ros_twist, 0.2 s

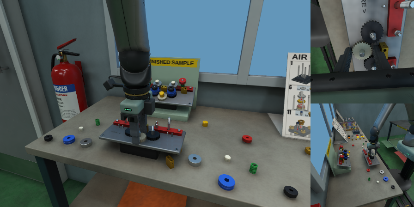R 483 40 65, 0 0 -100, 100 -1 0, 44. Base. Camera 92 -137 345, 87 29 -39, 31 -95 -1

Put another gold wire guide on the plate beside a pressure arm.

twist: {linear: {x: 0.000, y: -0.001, z: 0.024}, angular: {x: 0.00, y: 0.00, z: 0.00}}
gripper: {position: 0.054}
cmd_vel: {linear: {x: 0.000, y: 0.000}, angular: {z: 0.00}}
